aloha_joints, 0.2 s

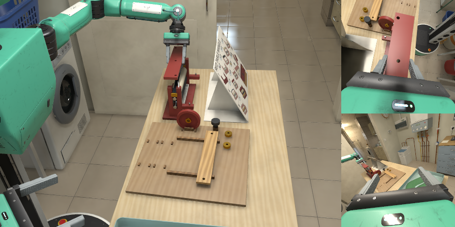R joints -5 47 51 125 -68 75 -20, 430 -425 446, 69 71 -16, 70 -70 -11, 110. L joints 81 83 -89 81 -54 85 -97, 505 553 218, -1 -59 -81, -100 2 0, 58. Torso joints 709. Base. Camera 737 -846 984, -15 79 -60, 99 14 -7
[1.417, 1.445, -1.552, 1.418, -0.941, 1.490, -1.688, 0.53, -0.088, 0.819, 0.887, 2.189, -1.187, 1.300, -0.348, 1.00, 0.709, 0.000, 0.000, 0.000]

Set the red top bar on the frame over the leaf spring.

[1.410, 1.447, -1.554, 1.417, -0.938, 1.483, -1.696, 0.42, -0.089, 0.818, 0.889, 2.189, -1.186, 1.301, -0.348, 1.00, 0.709, 0.000, 0.000, 0.000]
